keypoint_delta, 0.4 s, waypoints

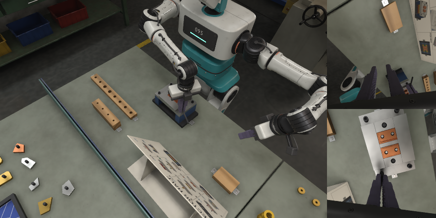R 91 857 606, -1 100 2, 95 0 31, 6. L 328 775 425, -28 91 31, -90 -14 -40, 26. Base. Camera 983, 1 82 58, 100 -1 0

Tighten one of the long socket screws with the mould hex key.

R499500500508500504498500498 L500500500 B500500500
